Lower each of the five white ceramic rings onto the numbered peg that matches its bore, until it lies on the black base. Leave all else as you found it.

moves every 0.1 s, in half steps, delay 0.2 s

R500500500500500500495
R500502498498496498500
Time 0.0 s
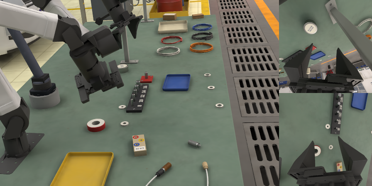C524 R460610521525587544592465518075 L476610621539592494573473563075

R502504496494492494496
R507510492487482487500
R511514487479470479495
R515520481472458470500
R518524477466450464495
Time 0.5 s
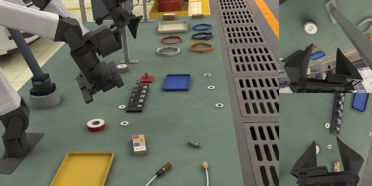C524 R461611520526587541588461527061 L476610621539592494573473563075

R520526475463444459500
R520528475461442459495
R518528475461442461500
R518530475459444461496
R518530475459444461500
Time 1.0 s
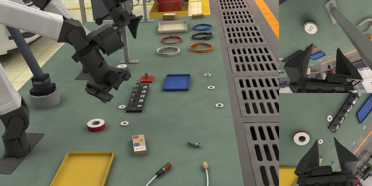C524 R465618515539588528549454574051 L476610621539592494573473563075

R518530475457444461495
R518528475456444463500
R520528475454446463500
R518526477458448465500
R516524479460454469500
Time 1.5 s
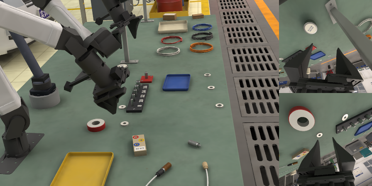C524 R469625509554582519498478597042 L476610621539592494573473563075

R513520483468464476500
R509514489477474482500
R504508494487484489500
R502502496
R502500498
